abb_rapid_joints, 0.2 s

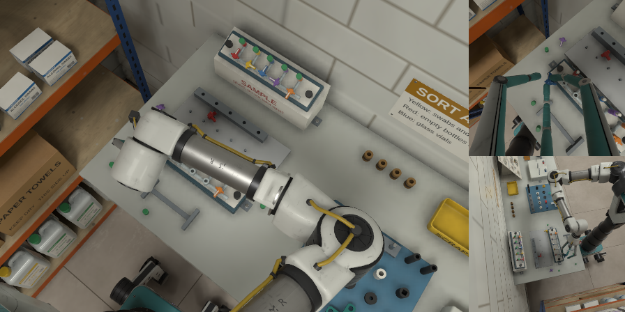R joints 76 23 -91 117 -127 68 -5, 416 142 82, 32 40 -86, 29 -91 -31, 18, tips 0 -21 199, 11 7 200, -11 6 200. Torso joints 490. Base. Camera 191 -249 1006, 32 20 -92, 54 -84 0
MoveAbsJ [75.6,23.2,-91.3,117.0,-127.2,67.9,-5.2], vmax, fine, tool0;
g_MoveTo 18.4;
Set_thumb [0.0,-21.0,199.2];
Set_index [10.6,7.2,199.7];
Set_middle [-11.5,6.1,199.8];
Set_torso [490.2];
Set_base [0.0,0.0,0.0];

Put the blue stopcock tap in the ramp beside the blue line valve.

MoveAbsJ [69.0,36.6,-86.4,123.3,-130.7,59.6,5.7], vmax, fine, tool0;
g_MoveTo 2.9;
Set_index [2.3,6.4,197.1];
Set_middle [-3.1,5.4,197.2];
Set_base [0.0,0.2,0.0];
